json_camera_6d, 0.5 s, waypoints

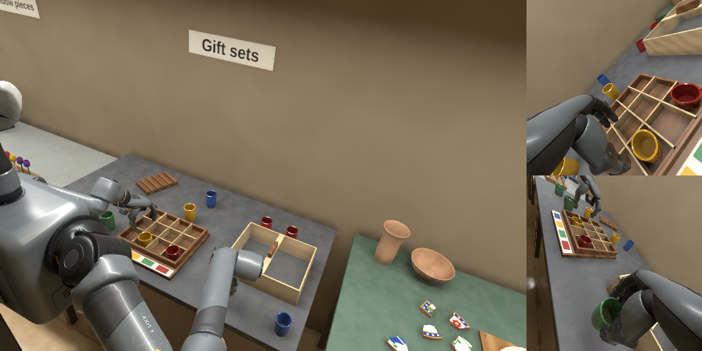R -104 341 954, -12 84 53, -22 -54 81, 42, tips 17 16 124, 26 76 125, 6 74 124, -13 41 59. L -460 175 1142, -12 83 54, -62 36 -70, 60, tips 16 -8 124, 27 -85 125, 6 -85 125, -13 -40 66. Base. Camera 1737, 12 -84 -53
{"right": {"position": [-0.104, 0.341, 0.954], "rotation": [-0.966, 0.018, -0.257, -0.225, -0.542, 0.810], "gripper": 0.042, "thumb": [0.017, 0.016, 0.124], "index": [0.026, 0.076, 0.125], "middle": [0.006, 0.074, 0.124], "ring": [-0.013, 0.041, 0.059]}, "left": {"position": [-0.460, 0.175, 1.142], "rotation": [0.776, 0.422, -0.468, -0.619, 0.365, -0.696], "gripper": 0.060, "thumb": [0.016, -0.008, 0.124], "index": [0.027, -0.085, 0.125], "middle": [0.006, -0.085, 0.125], "ring": [-0.013, -0.040, 0.066]}, "base": [0.000, 0.000, 0.000]}

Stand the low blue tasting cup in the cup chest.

{"right": {"position": [-0.191, 0.262, 1.033], "rotation": [-0.980, -0.023, -0.200, -0.156, -0.542, 0.826], "gripper": 0.028, "thumb": [0.018, 0.022, 0.123], "index": [0.026, 0.073, 0.124], "middle": [0.006, 0.073, 0.124], "ring": [-0.013, 0.042, 0.059]}, "left": {"position": [-0.591, 0.120, 1.200], "rotation": [0.884, 0.340, -0.321, -0.452, 0.441, -0.775], "gripper": 0.060, "thumb": [0.016, -0.008, 0.124], "index": [0.027, -0.085, 0.125], "middle": [0.006, -0.086, 0.125], "ring": [-0.013, -0.040, 0.066]}, "base": [0.000, 0.000, 0.000]}
